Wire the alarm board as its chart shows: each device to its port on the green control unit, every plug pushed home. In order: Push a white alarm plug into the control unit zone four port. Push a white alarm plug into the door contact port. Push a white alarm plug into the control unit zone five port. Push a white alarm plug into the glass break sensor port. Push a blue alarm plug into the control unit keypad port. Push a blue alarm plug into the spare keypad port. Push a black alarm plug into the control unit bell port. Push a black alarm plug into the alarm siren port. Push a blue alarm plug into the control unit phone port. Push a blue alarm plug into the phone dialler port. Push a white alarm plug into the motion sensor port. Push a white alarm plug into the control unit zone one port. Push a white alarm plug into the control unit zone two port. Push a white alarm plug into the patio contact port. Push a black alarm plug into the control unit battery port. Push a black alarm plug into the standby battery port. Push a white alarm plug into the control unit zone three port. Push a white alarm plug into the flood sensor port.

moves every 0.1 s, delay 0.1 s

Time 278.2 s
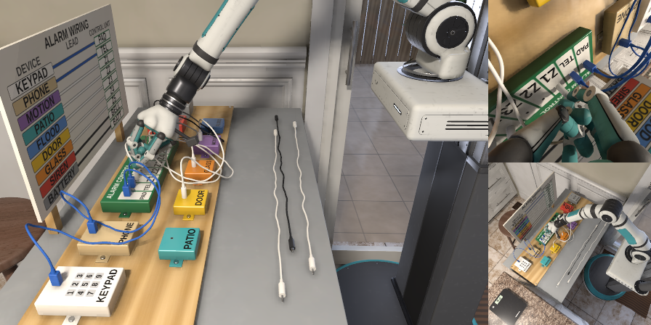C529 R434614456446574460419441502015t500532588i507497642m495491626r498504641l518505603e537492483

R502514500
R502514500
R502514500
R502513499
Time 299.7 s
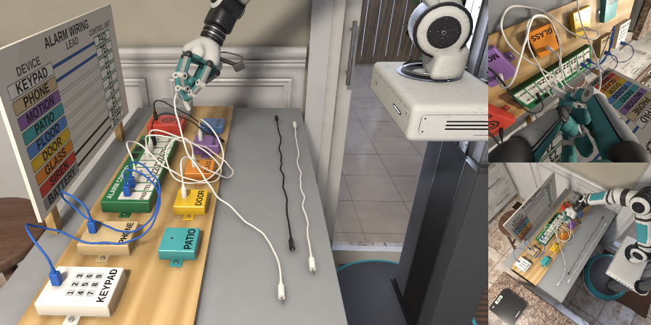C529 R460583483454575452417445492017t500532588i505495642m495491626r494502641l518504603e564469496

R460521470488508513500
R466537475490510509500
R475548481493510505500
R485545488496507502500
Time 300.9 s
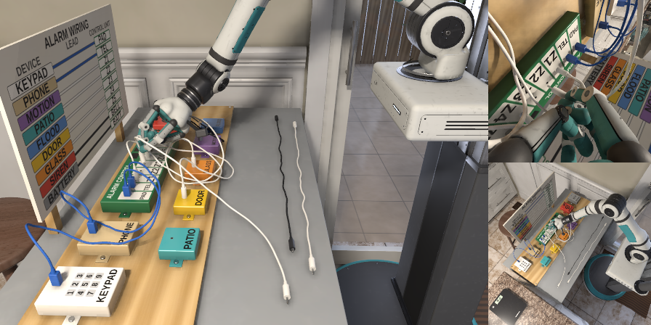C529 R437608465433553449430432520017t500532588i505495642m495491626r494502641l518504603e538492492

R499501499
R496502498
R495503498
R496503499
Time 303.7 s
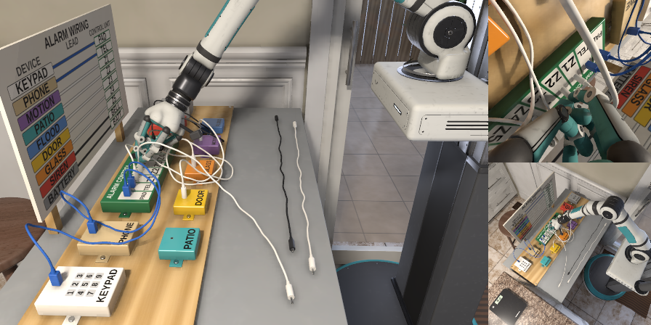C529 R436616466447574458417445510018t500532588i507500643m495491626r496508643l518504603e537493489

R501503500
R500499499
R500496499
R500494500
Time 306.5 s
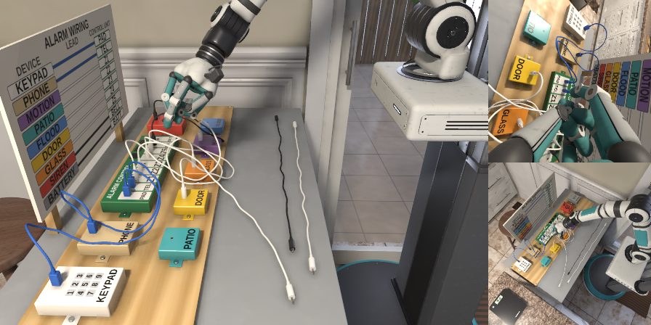C529 R464583443451571449424494564022t500532587i514495647m495491626r492512647l518504603e566467481

R539498460481517477500
R538499461482517476500
R538499461483517475500
R538500460484517474500
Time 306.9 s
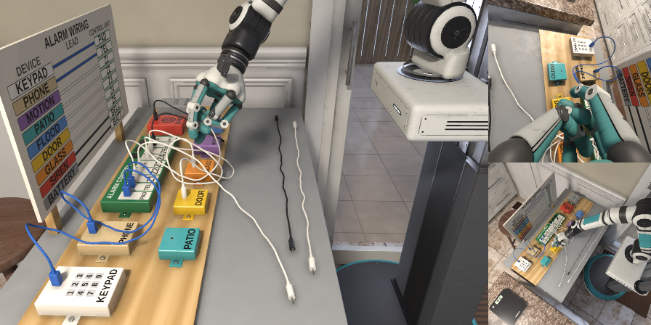C529 R479583427461572442445532577022t500532588i514495647m495491626r492512647l518504603e571464478

R539503460485517473500
R538508461487517472500
R534518464490516471500
R531529467493516471500
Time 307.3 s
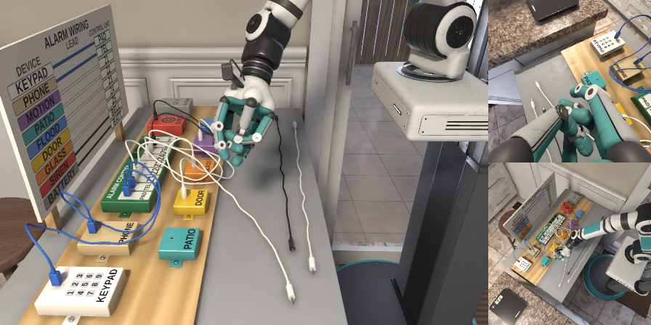C529 R498588407477573436492564576022t500532588i514495647m495491626r492512647l518504603e573464471

R527539471495516470500
R524545474497516470500
R524548476499516472500
R523547477501513476500
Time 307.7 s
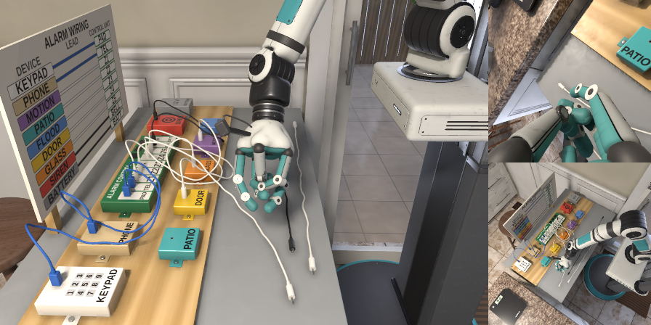C529 R508605396493576436534562571022t500532588i514495647m495491626r492512647l518504603e565471463

R520539480502507484500
R515529485502502491500
R509516492501500496500
R504506498500499499500
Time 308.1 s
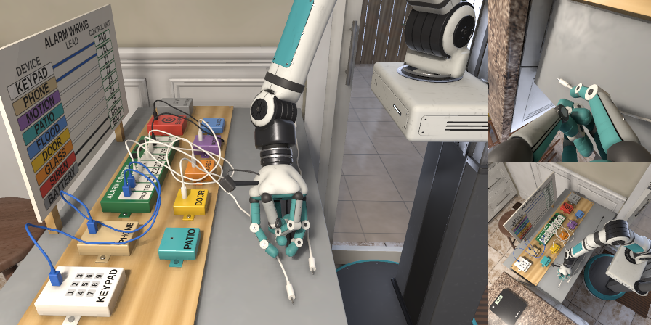C529 R516621388505579439553550568022t500532588i514495647m495491626r492512647l518504603e555482453

hold
R501499501
hold
hold
R502502498
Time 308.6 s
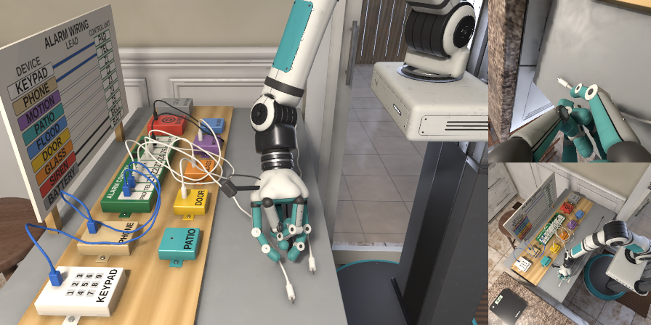C529 R516622387505579438553550569022t500532588i514495647m495491626r492512647l518504603e554483452

R502506494
R502509490
R502511489500501500500
R502510491
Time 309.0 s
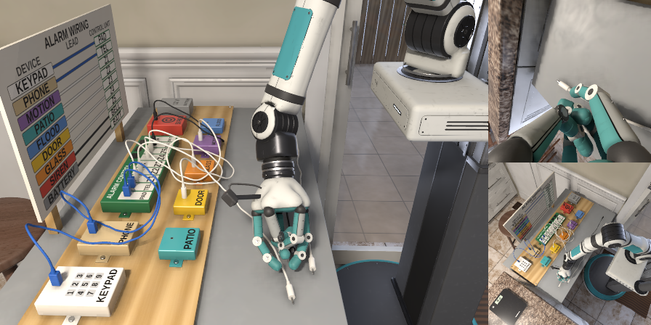C529 R517625384506579438553550569022t500532588i514495647m495491626r492512647l518504603e553485449

R502507493
R502506496
R502506498
R502505499
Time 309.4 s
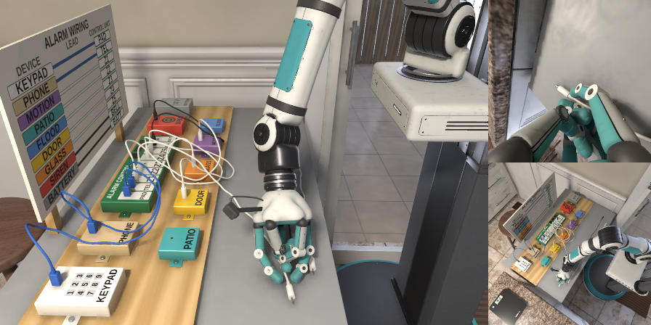C529 R517629381505579439553550568022t500532587i514495647m495491626r492512647l518504603e552489446

R503504500
Rr500501500
R502502501i501502500r500503500
Ri502504501r500505501
Ri503505501r500506502
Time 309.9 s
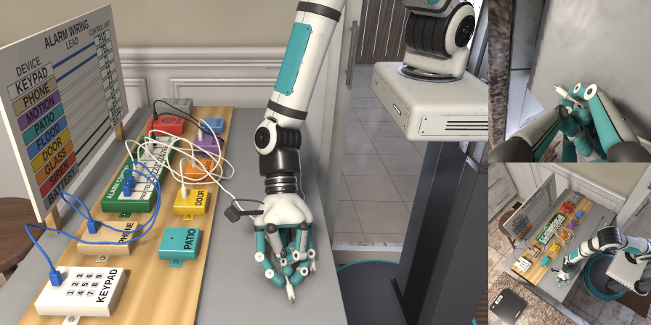C529 R517631380505579438553550568021t500532588i512494646m495491626r491510646l518504603e552490445

Ri492507497r508494497
Ri485508489r512488489
Ri487506491r510489490
Ri493504495r507494494
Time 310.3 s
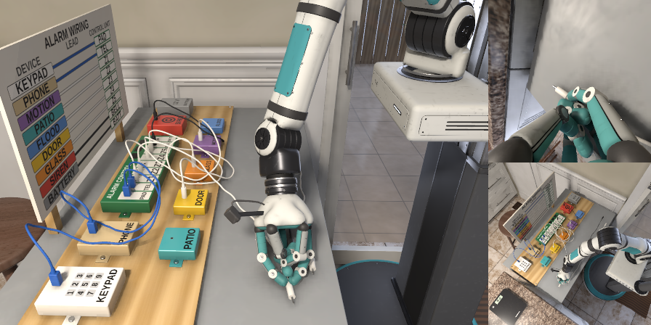C529 R518631381505579438553550568018t500532587i507497644m495491626r495506643l518504603e551490445

Ri494505496r507496495
Ri495505496
hold
hold
hold
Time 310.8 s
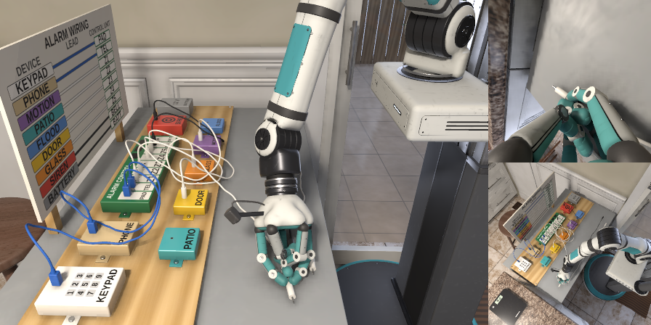C529 R518631380505579438553550568018t500532588i507497644m495491626r495507643l518504603e551490445

hold
Ri489504493r508490493
Ri485505489r510487489
Rr510488489
hold
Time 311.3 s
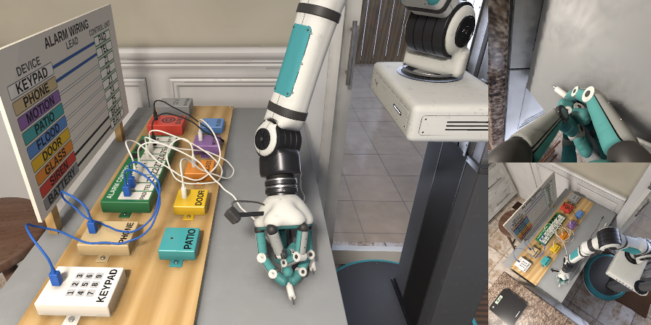C529 R518631381505579439553550568017t500532588i506495643m495491626r494504643l518504603e551490445

Ri488508490r511492490
Rr511492491
hold
hold
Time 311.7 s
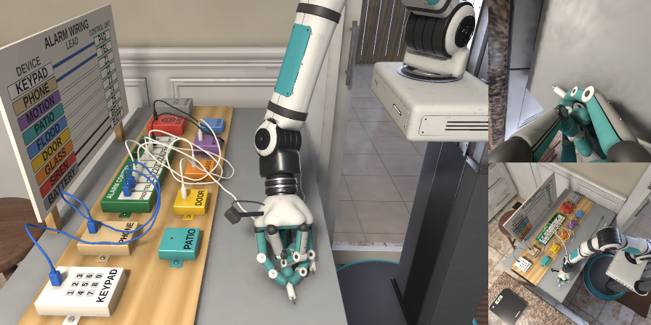C529 R518631381505579439553550568017t500532588i505495643m495491626r494504642l518504603e551490445

hold
R501486505499500502500
R500472509498498505500
R495464512497491514500
R490463512495483523500
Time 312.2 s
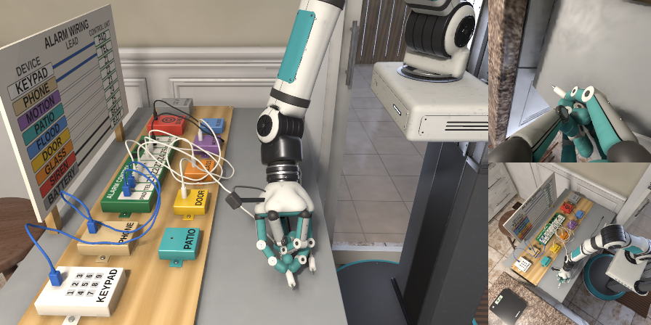C529 R516621384500577436543557570017t500532588i505495643m495491626r494504642l518504603e556483450

R487465510495479527500
R486469508497478528500
R486472507498479528500
R487474507498479529500
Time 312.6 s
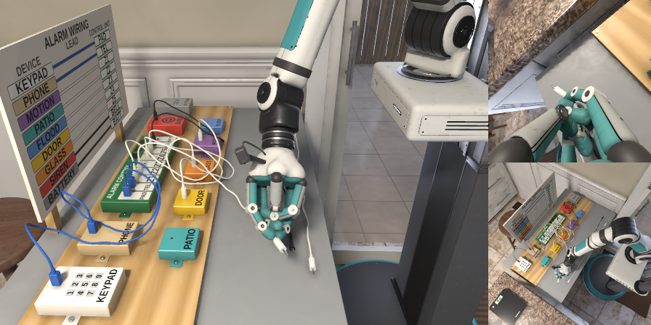C529 R510607387490572431493569572017t500532588i505496643m495491626r494504642l518504603e561475457

R486476507499480530500
R484478508501481530500
R482481509502481530500
R480484509503482530500
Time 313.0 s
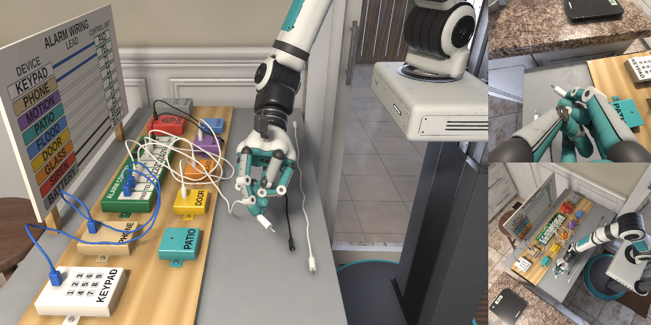C529 R503599389482566427449557564017t500532587i505496643m495491626r494504642l518504603e564472461

R478487510504483531500
R477490510505483531500
R476493511507483531500
R475496511508484531500
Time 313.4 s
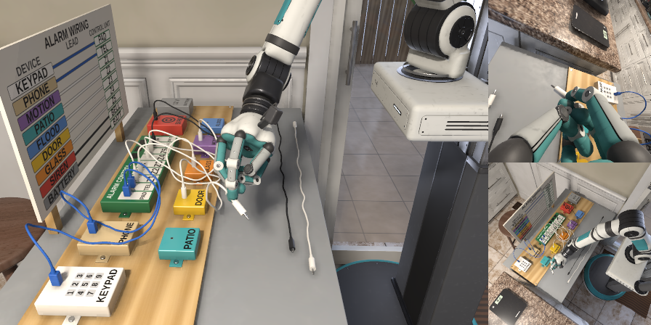C529 R491594394471560425412514546017t500532588i505496643m495491626r494504642l518504603e562472464

R475498511509485531500
R474500512510485531500
R472503512511485531500
R471507513512486531500
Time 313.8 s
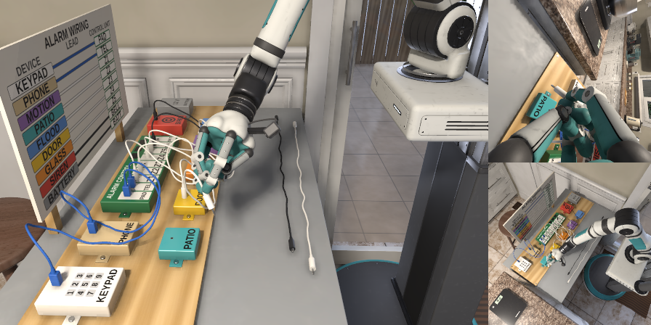C529 R478594399461555426409466522017t500532587i505496643m495491626r494504642l518504603e557476466

R473516512513486530500
R475525511514487527500
R481529508511492517500
R489528506506496508500
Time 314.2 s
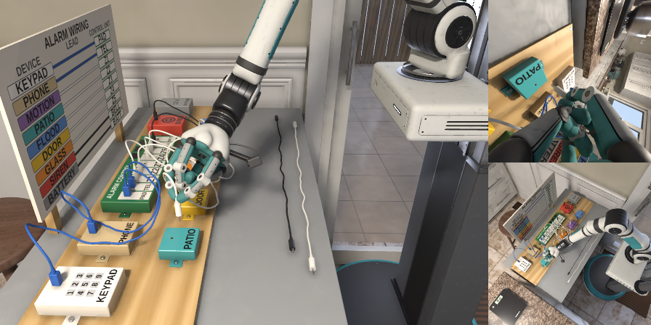C529 R468603403455552428425434499017t500532588i505496643m495491626r494504642l518505603e549482465

R495518504
R499508502
R501501501
R501499501
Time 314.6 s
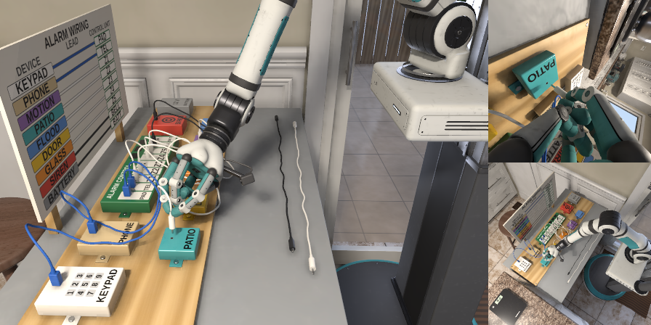C529 R465610404455553428427431495017t500532588i505496643m495491626r494504642l518504603e543489464

hold
hold
R500500500503500498500
R499501499505500497500
R499501499505500497500
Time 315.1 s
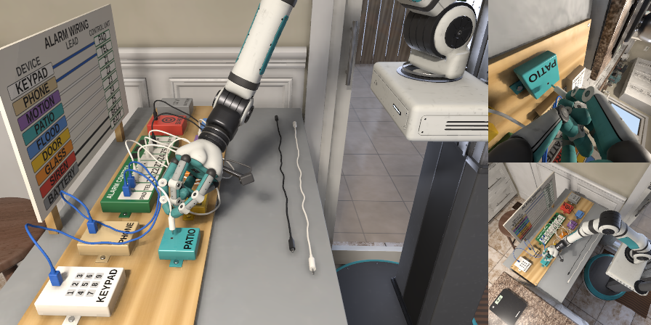C529 R465610403456556430426433493017t500532588i505496643m495491626r494504642l518505603e544488464

R499501500505501498500
R498503500504501499500
R499505500
R500505500
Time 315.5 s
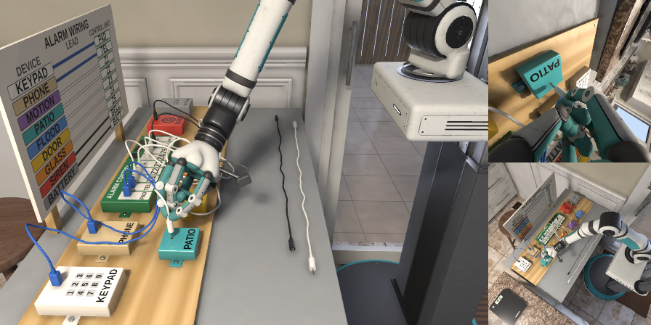C529 R464612403457561434424435490017t500532588i505496643m495491626r494504642l518504603e544488463

R501503501500500500500
R502502501504500497500
R502502501508500494500
R501502500510500494500
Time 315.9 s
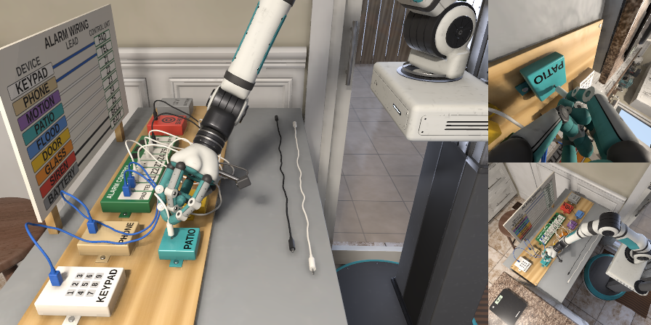C529 R464614403459565436422438487017t500532588i506497643m495491626r494505642l518504603e544489462

R501502501510500494500
R501502501506500496500
hold
hold
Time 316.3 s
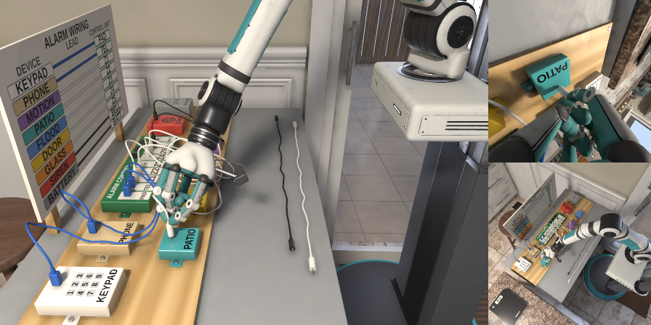C529 R464615403463574444419445481017t500532588i507498643m495491626r495505642l518504603e546487461

R501500501
Ri490503494r507492495
Ri485505489r510488489
Ri485505488r510488488
hold
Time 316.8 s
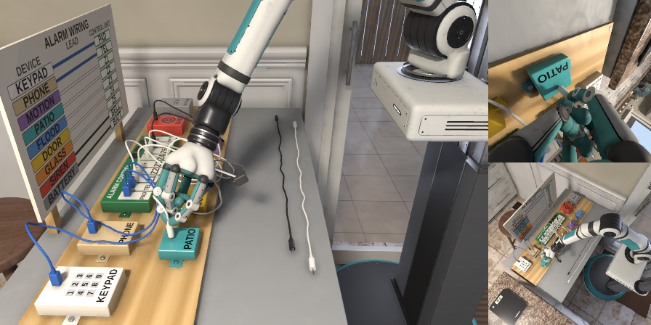C529 R464615403463574444419445481017t500532588i506497643m495491626r495504642l518504603e546487461

Rr511490489
Ri487507489
hold
hold
hold
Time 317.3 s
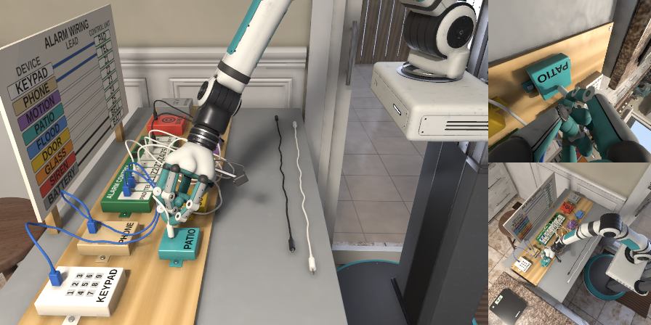C529 R464615403463574444419445481017t500532588i506497642m495491626r494504642l518504603e546487461

hold
R502503502
R503506503
R503509503
R503510502
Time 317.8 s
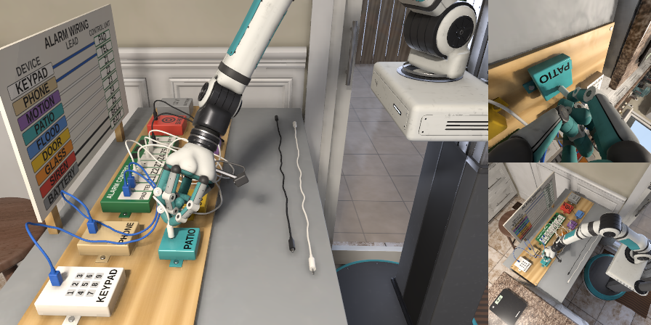C529 R464615404463574444419445481017t500532588i507498642m495491626r495505642l518505603e545488461

R503511502
R502512502
R502510501
R502510501
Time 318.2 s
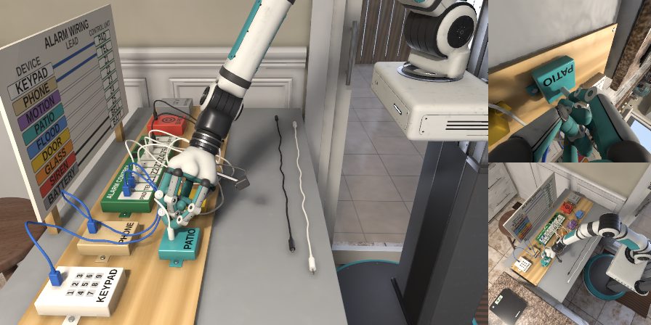C529 R465617404463574443419445481018t500532587i508500642m495491626r497508642l518504603e544489461

hold
R501509501
R501505500
R500501499
R499498499
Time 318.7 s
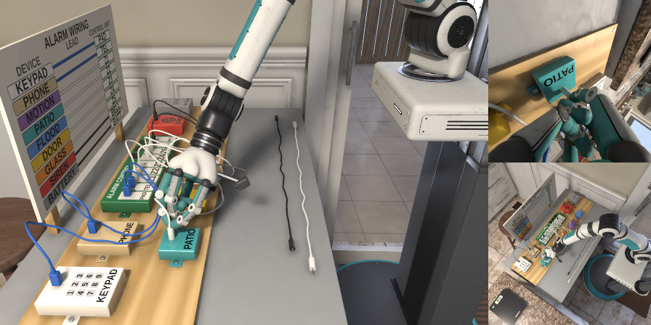C529 R465617404463574443419445481018t500532588i508500642m495491626r497508642l518505603e544489461

R500496500
hold
R501498501i487507490r511490490
R501498501
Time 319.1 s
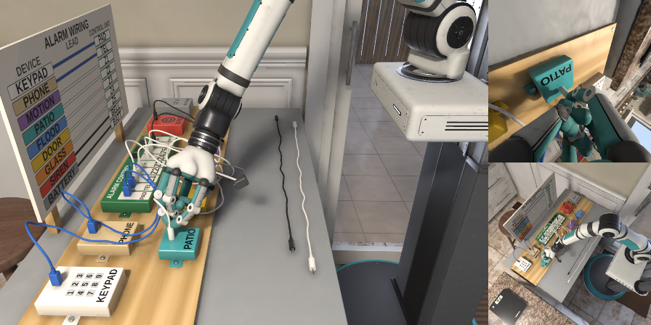C529 R464617403464574444418445481017t500532588i506497642m495491626r495504642l518504603e545489461

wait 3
R501497501
hold
hold
Ri505499501r498504501
Ri508498501r495507501
Ri508498500
Ri510497502r494508502
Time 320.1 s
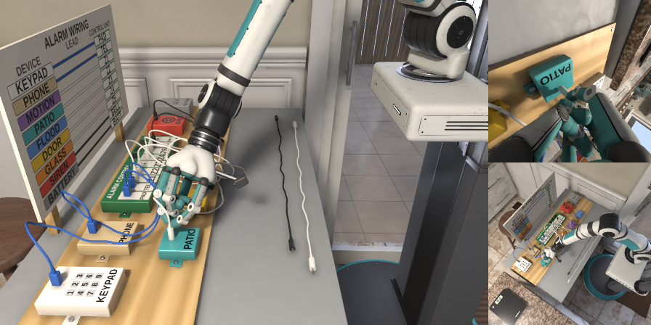C529 R464616403463574444418445481018t500532587i509496642m495491626r494506642l518504603e545488461

Ri504499504r498504504
Ri499501503r501501503
hold
Ri498502501r502499501
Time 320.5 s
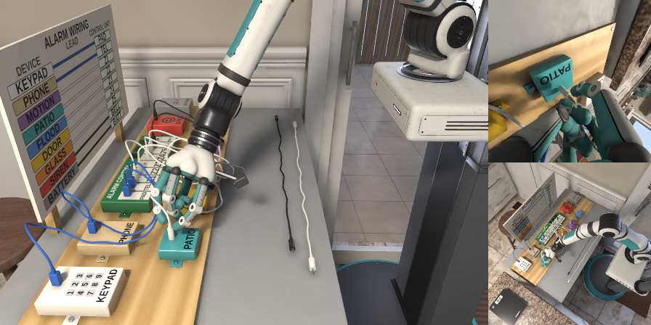C529 R464616403463574444418445481023t500532588i516494646m495491626r490512646l518505603e545488461

Ri499501501
hold
hold
R507492511500501500500
R512482521501502499500
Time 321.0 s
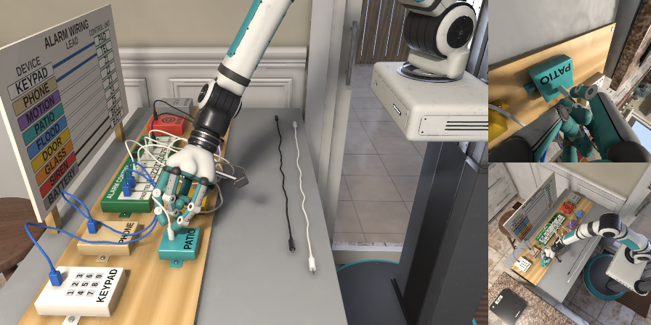C529 R464616403463574444418445481022t500532587i514495647m495491626r491511646l518504603e545488461

R515467529502500500500
R516456533503497502500
R516450534505495503500
R516451536506494503500
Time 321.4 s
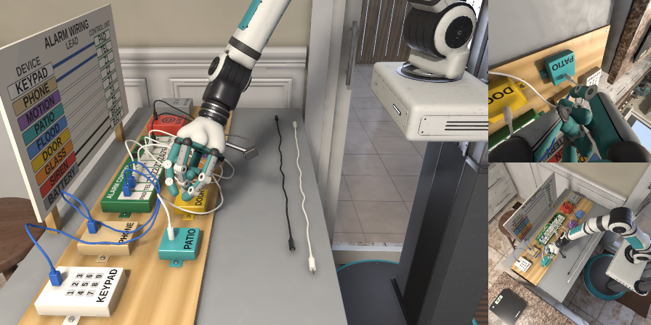C529 R470603415463575446419445479022t500532588i514495647m495491626r492511646l518505603e554476468

R517458541508495502500
R520467547510496501500
R522479552513496499500
R523490556515496497500
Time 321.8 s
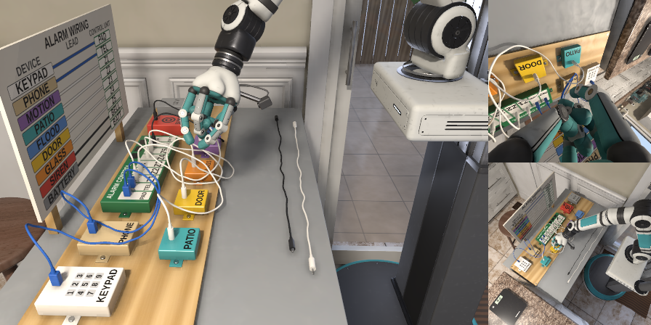C529 R477585433464580452423445467022t500532588i514495647m495491626r492511646l518504603e572464478

R523496557516497496500
R524498558518498496500
R524499558520497496500
R524499557521497496500
